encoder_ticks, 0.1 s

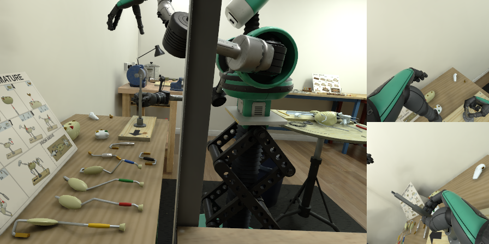R joints 6 39 -18 107 122 -29 6, 472 -76 995, 0 100 0, 100 0 1, 7, tips 16 36 124, 24 58 125, 7 58 124, -10 43 56, -22 42 51. L joints 99 21 -52 90 64 -97 55, 517 12 1287, 5 -22 -97, -99 14 -9, 96, tips 15 12 123, 21 -106 124, 4 -106 125, -13 -107 122, -28 -104 102. Torso joints 290. Base. Camera 318 995 1190, -5 -96 -26, -100 3 7
2111,2494,1844,3265,3439,1721,2120,7,16,36,124,24,58,125,7,58,124,-10,43,56,-22,42,51,3178,2290,1453,3077,2775,940,2672,96,15,12,123,21,-106,124,4,-106,125,-13,-107,122,-28,-104,102,290,0,0,2048

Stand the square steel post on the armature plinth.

2106,2481,1847,3256,3441,1713,2105,0,18,55,116,22,49,122,6,48,120,-10,42,56,-21,41,52,3178,2290,1453,3077,2775,940,2672,96,15,12,123,21,-106,124,4,-106,125,-13,-107,122,-28,-104,102,290,0,0,2048
